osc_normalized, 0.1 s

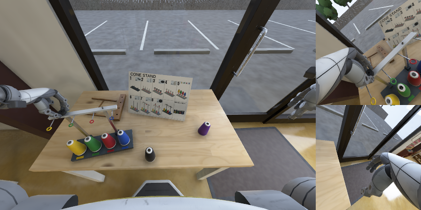R 364 -498 341, -1 0 -100, 64 -77 0, 60, tips 12 12 134, 26 89 136, 7 89 135, -11 43 71. L 412 399 291, 1 0 -100, -100 3 -1, 20, tips 15 -32 134, 26 -66 135, 7 -68 135, -11 -46 60. Base. Camera 131 -2 637, 67 -1 -74, -2 -100 0

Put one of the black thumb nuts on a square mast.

[0.000, 0.000, 0.000, 0.000, 0.000, 0.000, -0.17, 0.000, 0.000, 0.000, 0.000, 0.000, 0.000, 0.000, 0.000, 0.000, 0.000, 0.000, 0.000, 0.000, 0.000, 0.000, 0.000, 0.001, 0.064, 0.60, 0.000, 0.016, 0.003, 0.000, -0.009, 0.003, 0.000, -0.010, 0.003, 0.000, 0.000, 0.000, 0.000, 0.000, 0.000]
